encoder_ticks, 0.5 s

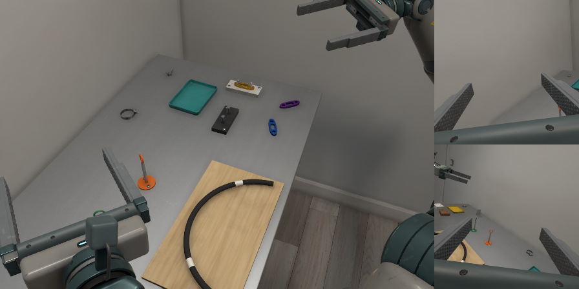R joints 54 31 -26 120 -87 55 -17, 574 -10 340, 22 97 -8, 97 -21 12, 128. L joints -23 52 76 132 -100 61 -1, 433 598 343, 100 -2 -7, -2 -99 -10, 128. Torso joints 590. Camera 40 587 727, 60 -38 -71, -53 -85 1
2662,2404,1753,3408,1054,2678,1851,128,1791,2640,2915,3550,911,2744,2038,128,590

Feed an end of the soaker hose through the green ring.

2666,2403,1753,3407,1054,2680,1855,128,1793,2645,2919,3549,912,2748,2043,128,643
